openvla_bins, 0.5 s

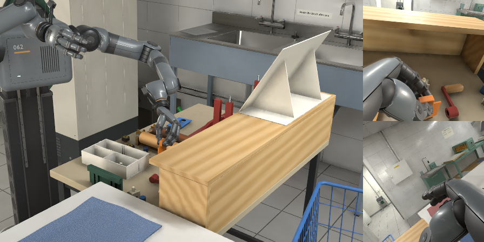R -298 -241 1502, 93 33 14, 5 25 -97, 96, tips 17 -13 122, 29 106 123, 6 107 125, -18 107 121. L -67 73 1734, -30 91 -28, -91 -18 38, 6, tips 17 -36 123, 25 -59 125, 6 -59 124, -13 -40 59. Base. Camera 837, 2 -93 -38

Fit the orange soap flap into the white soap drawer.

128 128 128 128 128 128 255 128 128 128 128 128 128 128 128 128 128 128 128 51 99 151 129 146 135 0 128 128 128 128 128 128 128 128 128 128 127 127 128 128 128
